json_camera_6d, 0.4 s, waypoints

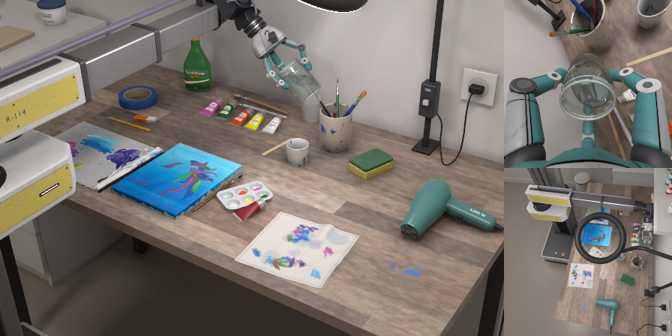R 113 -243 1959, 64 76 13, -73 54 42, 68, tips 0 -43 146, 36 22 146, -35 21 146. Camera 982, -3 -85 -53
{"arm": {"position": [0.113, -0.243, 1.959], "rotation": [-0.244, 0.361, -0.900, -0.729, 0.543, 0.416], "gripper": 0.068, "thumb": [0.000, -0.043, 0.146], "index": [0.036, 0.022, 0.146], "middle": [-0.035, 0.021, 0.146]}}

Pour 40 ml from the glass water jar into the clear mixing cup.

{"arm": {"position": [0.179, -0.272, 1.970], "rotation": [-0.262, 0.357, -0.897, -0.661, 0.611, 0.436], "gripper": 0.053, "thumb": [0.000, -0.021, 0.141], "index": [0.008, 0.005, 0.136], "middle": [-0.007, 0.004, 0.136]}}
